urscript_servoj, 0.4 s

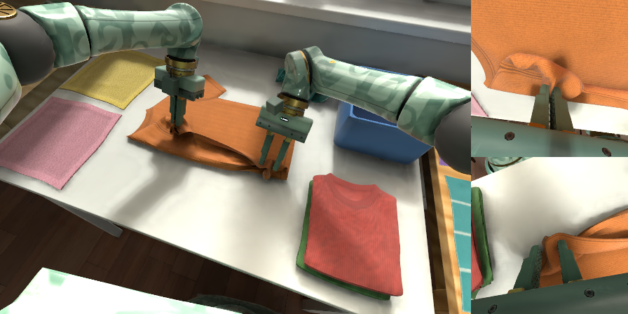R joints 90 6 -98 56 -97 113 -154, 474 -9 46, -61 16 -77, 26 97 -1, 24. L joints 100 25 -109 61 146 -118 58, 548 242 56, -43 12 -89, -26 -96 0, 4. Torso joints 222. Base. Head 12 57. Camera 187 14 501, 53 11 -84, 20 -98 0
servoj([1.5793, 0.0973, -1.7149, 0.9788, -1.6944, 1.9700, -2.6850]) # right
rq_move(199) # right
servoj([1.7483, 0.4388, -1.9043, 1.0585, 2.5542, -2.0633, 1.0168]) # left
rq_move(245) # left
set_torso([0.222])
set_base([0.000, 0.000, 0.0000])
set_head([0.2016, 1.0012])

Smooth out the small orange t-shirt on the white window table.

servoj([1.6373, 0.0858, -1.7279, 0.9443, -1.7291, 1.9528, -2.6942]) # right
rq_move(168) # right
rq_move(255) # left
